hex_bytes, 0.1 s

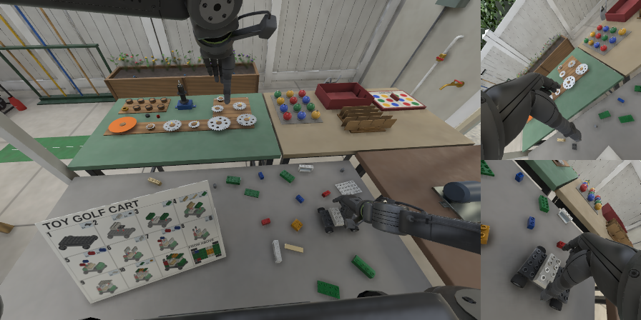R 362 593 264, 4 100 -2, -4 2 100, 59, tips 13 -10 103, 13 87 105, 5 36 64, -9 34 55, -18 33 50. L -32 188 384, 0 100 0, 7 0 -100, 81, tips 13 10 103, 18 -89 104, 3 -90 105, -11 -90 102, -24 -88 86. Base. Head -4 49. Camera 1434, 0 75 66, 100 0 0

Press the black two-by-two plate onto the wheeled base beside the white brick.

7F97FE7B87FF80179C4878008108047F67DA808800800800800800800800800800800800800800800800000800800800800800800800800800800800800800800800800800800800800
